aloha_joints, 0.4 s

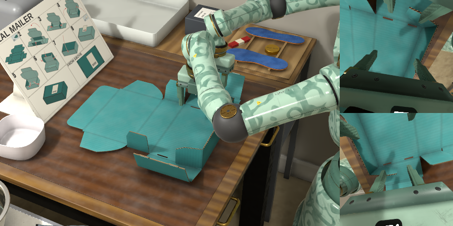R joints 79 9 -72 87 104 -114 26, 514 25 84, 1 14 -99, 99 -13 -1, 57. L joints 81 32 -72 99 114 -118 8, 522 130 95, -2 -6 -100, -100 8 1, 100. Torso joints 213. Base. Camera 168 1358 1101, 26 -73 -63, -94 -33 -1
[1.415, 0.555, -1.250, 1.719, 1.984, -2.056, 0.137, 0.91, 1.377, 0.161, -1.251, 1.510, 1.815, -1.998, 0.457, 0.52, 0.213, 0.000, 0.000, 0.000]

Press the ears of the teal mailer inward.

[1.317, 0.584, -1.278, 1.778, 1.896, -1.995, 0.138, 0.91, 1.356, 0.161, -1.259, 1.521, 1.778, -1.981, 0.456, 0.53, 0.213, 0.000, 0.000, 0.000]
